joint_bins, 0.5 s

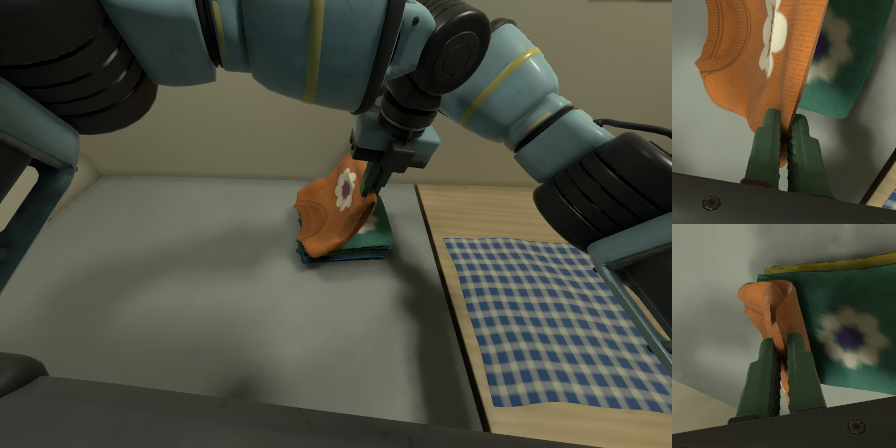R joints 121 5 -67 44 101 -92 -150, 642 3 997, -11 50 -86, 16 -84 -51, 8. L joints 148 -2 -107 73 113 -93 80, 519 -21 999, 6 22 -97, 18 -96 -20, 7. Torso joints 355. Base. Head 6 49. Camera 210 8 1253, 66 7 -75, 10 -99 0

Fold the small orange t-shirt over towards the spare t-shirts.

158 103 130 85 128 107 122 18 146 135 140 120 138 110 117 18 128 128 128 128 128 128
